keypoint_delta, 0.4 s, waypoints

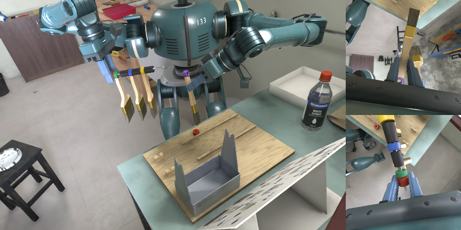R -228 320 644, 13 99 -4, -17 -2 -98, 23. L 14 378 632, -73 65 22, -49 -26 -84, 18. Base. Camera 1433, -8 61 79, 99 13 0

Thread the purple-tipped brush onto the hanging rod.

R500498500497499478505500522 L485477489495488502468472477 B500500500
